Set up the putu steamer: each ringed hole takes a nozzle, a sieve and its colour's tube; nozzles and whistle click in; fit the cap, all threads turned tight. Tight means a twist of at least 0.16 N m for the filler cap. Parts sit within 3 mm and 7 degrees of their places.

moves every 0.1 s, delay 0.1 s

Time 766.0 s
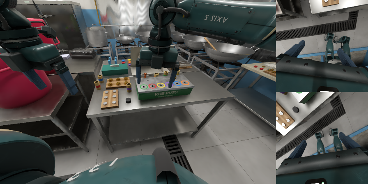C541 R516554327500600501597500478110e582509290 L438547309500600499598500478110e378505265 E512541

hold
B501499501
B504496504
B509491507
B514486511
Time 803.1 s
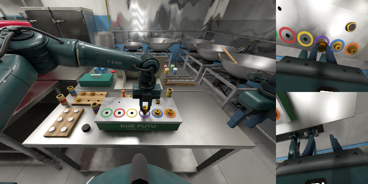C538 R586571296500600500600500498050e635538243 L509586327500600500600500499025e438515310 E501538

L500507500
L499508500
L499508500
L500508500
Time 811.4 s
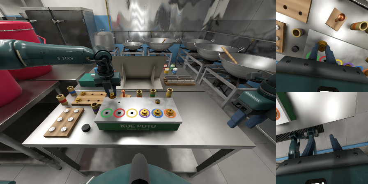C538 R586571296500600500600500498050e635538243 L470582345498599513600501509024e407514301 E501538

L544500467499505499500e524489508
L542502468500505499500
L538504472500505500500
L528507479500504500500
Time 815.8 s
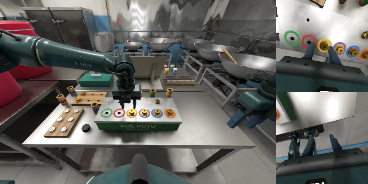C538 R586571296500600500600500498050e635538243 L485584331500599511600500501044e415512303 E501538

L450500522498495500500
L449503522498495500500
L450504522498495500500e472507485
L450505522499495500500
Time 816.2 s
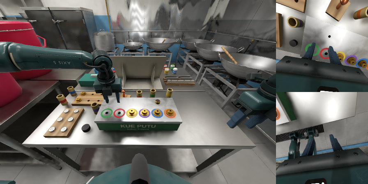C538 R586571296500600500600500498050e635538243 L463585341500600508600500509044e401516297 E501538

L451505522499496500500
L450507522498496500500
L451507522498495500500
L451508521499495500500
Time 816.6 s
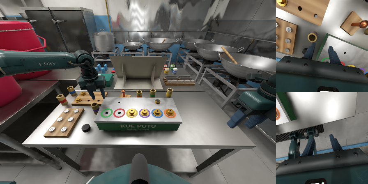C538 R586571296500600500600500498050e635538243 L441588351500600506599499516044e392521292 E501538

L451508521499495500500e492507495
L451509522498495500500e496506498
L452508523499495500500
L451510522499495500500
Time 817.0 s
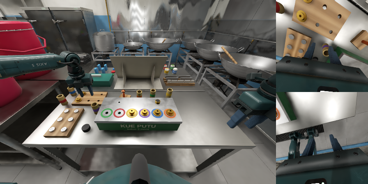C538 R586571296500600500600500498050e635538243 L419592360500600503597499523044e389525291 E501538

L452512520499496500500
L456514519499496500500
L462516518499495500500
L475517513499496500500
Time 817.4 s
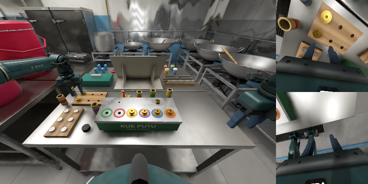C538 R586571296500600500600500498050e635538243 L400598369500600501595500530044e392531294 E501538

L486517507499497500500
L495510504
L499503502
hold
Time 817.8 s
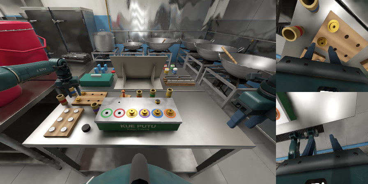C538 R586571296500600500600500498050e635538243 L396602371500600500595500532044e394534297 E501538

hold
L500500500
hold
L500503500
L500510500
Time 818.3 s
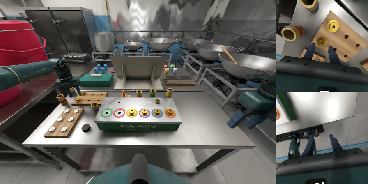C538 R586571296500600500600500498050e635538243 L396603371500600500595500532044e394534297 E501538

L499515500
L499515500
L500514500500499500492
L500511501
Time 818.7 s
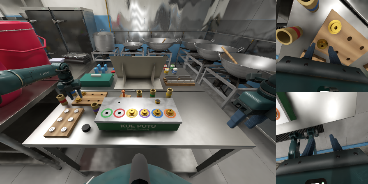C538 R586571296500600500600500498050e635538243 L396609371500600500594500533044e394537297 E501538

L500508500500500500500
L500505500
L500502500
hold
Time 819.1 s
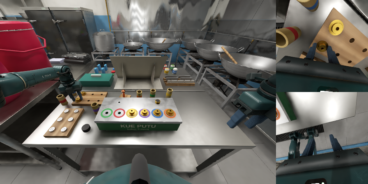C538 R586571296500600500600500498050e635538243 L396612371500600500594500533036e395539298 E501538

L500500500500500500464
hold
L500500500
hold
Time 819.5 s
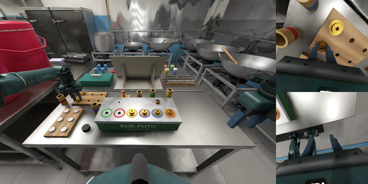C538 R586571296500600500600500498050e635538243 L396612371500600500594500533024e395539298 E501538

L500498500
L500490500
L501480499
L508470496500502500500e495481493
L516465491500504500500e493477492
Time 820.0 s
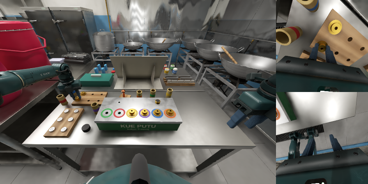C538 R586571296500600500600500498050e635538243 L396606370500600500595500533024e393534296 E501538

L526468486500505500500
L535474481500505500500
L541479478499504500500
L543483477499504500500
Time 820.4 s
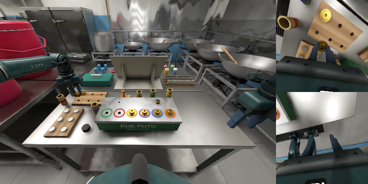C538 R586571296500600500600500498050e635538243 L409593364500600501597500526024e390526291 E501538

L544485477500505500500
L544486477500505500500
L544488477499505500500e505487500
L545489477499505499500
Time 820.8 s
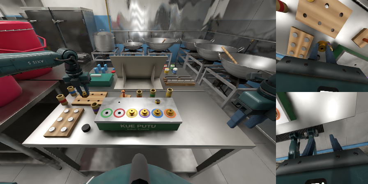C538 R586571296500600500600500498050e635538243 L428586354499600501598501519024e390521290 E501538

L545489476499505499500
L545490476500505500500
L545492476500504500500
L545493477500504500500e517488510
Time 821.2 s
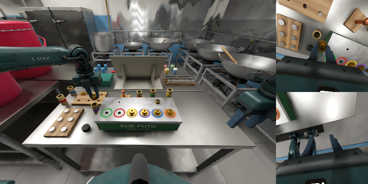C538 R586571296500600500600500498050e635538243 L445582344500600500599500512024e393518291 E501538

L545495477500505500500e520488511
L545498477500505499500e522491512
L543504478499505499500e522494513
L536508481499505500500
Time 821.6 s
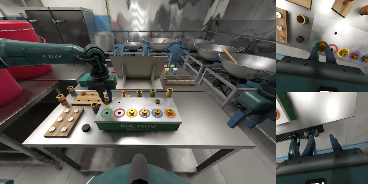C538 R586571296500600500600500498050e635538243 L467580333500600500600500505024e404513298 E501538

L525513487500504500500
L514515493500503499500
L506510497500502499500
hold
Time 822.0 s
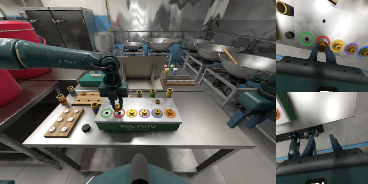C538 R586571296500600500600500498050e635538243 L477585328500600500600500499024e408514301 E501538

hold
hold
L499504501
L499507501
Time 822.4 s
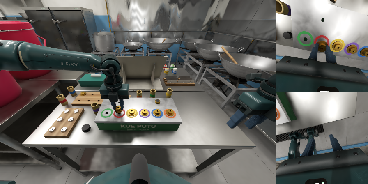C538 R586571296500600500600500498050e635538243 L477587328500600500600500498024e409515301 E501538

L499509500
L500508500
L500508500
L500509500
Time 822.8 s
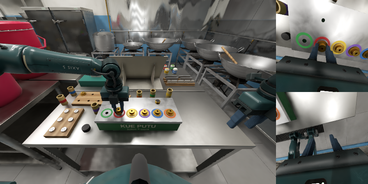C538 R586571296500600500600500498050e635538243 L477590328500600500600500499024e409516302 E501538

L499510500
L499511500
L499511500
L499513500
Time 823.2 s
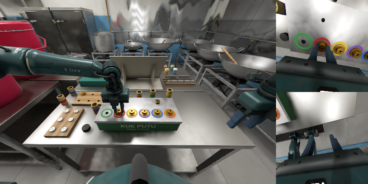C538 R586571297500600500600500498050e635538243 L477592328500600500600500499024e409517303 E501538

hold
L499508500
L499503500
L499497500
L500496500
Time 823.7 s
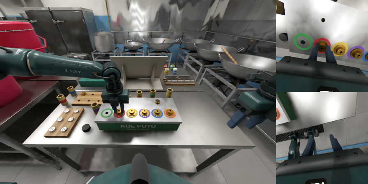C538 R586571296500600500600500498050e635538243 L477593328500600500600500499024e409518302 E501538

hold
hold
hold
L500496500500500500520
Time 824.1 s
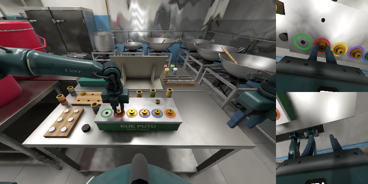C538 R586571296500600500600500498050e635538243 L477593328500600500600500499024e409518302 E501538

hold
hold
hold
hold
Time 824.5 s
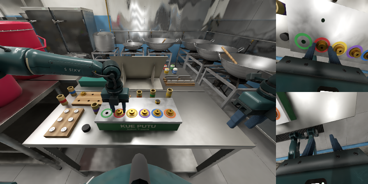C538 R586571296500600500600500498050e635538243 L477591328500600500600500499044e409517302 E501538

hold
L499499499
L499491500
L497482502e499489495
L485482511502498500500
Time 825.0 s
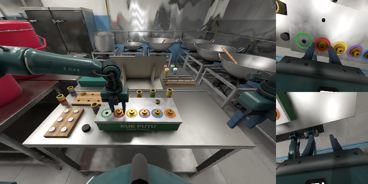C538 R586571296500600500600500498050e635538243 L477589328500600500600500498044e408515301 E501538

L471488522503496500500
L461495529503495500500
L458499531503495501500
L458502531503495501500
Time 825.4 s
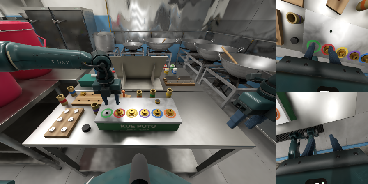C538 R586571296500600500600500498050e635538243 L466585336500600503600500503044e402515297 E501538

L459504531503495500500
L458505531503495500500e488505492
L458506531503495501500
L459506531503496501500
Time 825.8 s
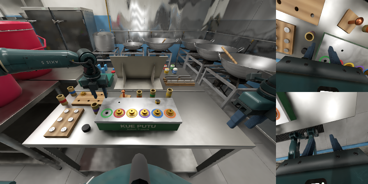C538 R586571296500600500600500498050e635538243 L445586352499600508599500512044e394519293 E501538

L459507531503496501500
L459507531504495501500
L460507530504495500500
L459508531504495500500
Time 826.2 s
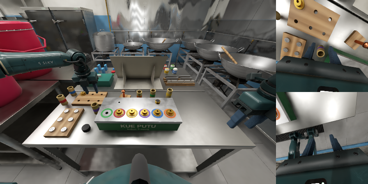C538 R586571296500600500600500498050e635538243 L427590365498599512598500519044e393524293 E501538

L459509531503495501500
L459510531503495501500
L460511531504495501500
L464514528504496501500
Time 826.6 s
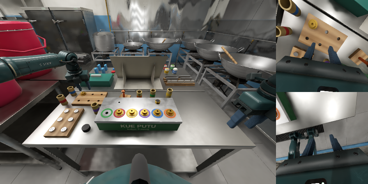C538 R586571296500600500600500498050e635538243 L409594379496599516597500526044e396530298 E501538

L468516525503496501500
L478517518503496501500
L489516511503496501500
L496510505
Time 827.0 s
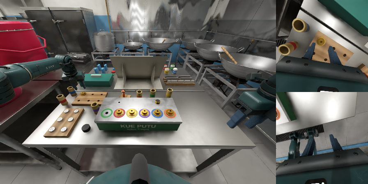C538 R586571296500600500600500498050e635538243 L397600387494598520595500531044e401536302 E501538

hold
hold
hold
hold
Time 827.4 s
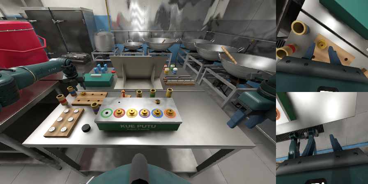C538 R586571296500600500600500498050e635538243 L396602389493597521594500533044e402537303 E501538

hold
L501506500
L501512500
L501515500
L500514500500500500492
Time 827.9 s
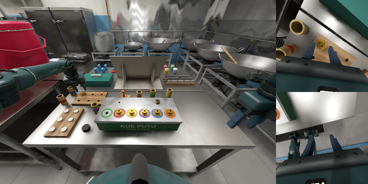C538 R586571296500600500600500498050e635538243 L396606388493597521594500533044e402539303 E501538

L500512500
L500510500
L500507500
L500503500
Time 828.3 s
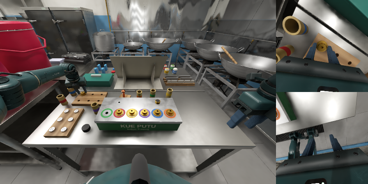C538 R586571296500600500600500498050e635538243 L396611388493597521594500533036e403542303 E501538

hold
L500500500500500500464
hold
hold
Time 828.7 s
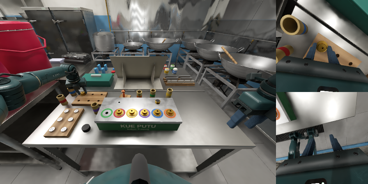C538 R586571296500600500600500498050e635538243 L396611388493597521594500533027e403542303 E501538

hold
L500498500
L500490500
L502480498
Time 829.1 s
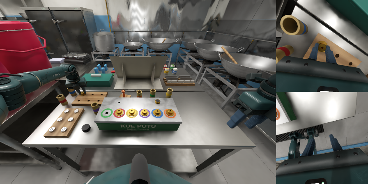C538 R586571296500600500600500498050e635538243 L396611388493597521594500533024e403542303 E501538

L512476489500502500500e485477488
L523476478500505501500
L531479470500505500500
L536482466500505500500
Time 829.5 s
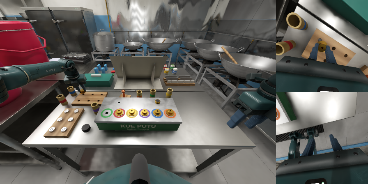C538 R586571296500600500600500498050e635538243 L401602384493597522596500530024e396533298 E501538

L537483465499505500500
L538482465499506500500
L538482465499506500500
L537483465499505500500
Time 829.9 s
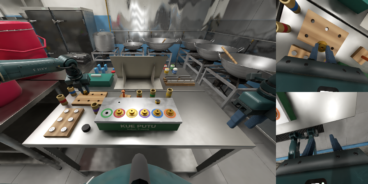C538 R586571296500600500600500498050e635538243 L419593367495597522598501521024e387524288 E501538

L538483465500505499500e496487491
L538483465500505499500
L538484465499505500500
L538486465499505500500
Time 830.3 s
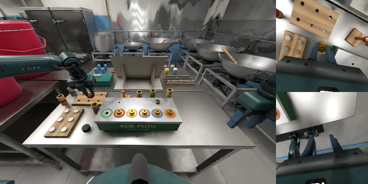C538 R586571296500600500600500498050e635538243 L436586351497597523599500513024e386519285 E501538

L539488465500506500500
L539491465500506500500e510487504
L537497467499505500500
L533504471499505500500
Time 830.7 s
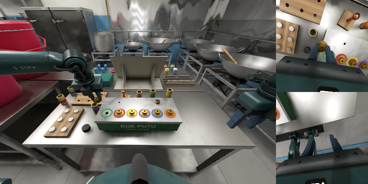C538 R586571296500600500600500498050e635538243 L452581336498597523600500505024e390514287 E501538

L523511479500505500500
L512515489500504499500
L505510496
hold
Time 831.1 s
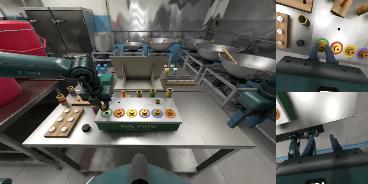C538 R586571296500600500600500498050e635538243 L461585328500597523600500499024e392515289 E501538

hold
L500500500
L500499500
L500491499
L500485499
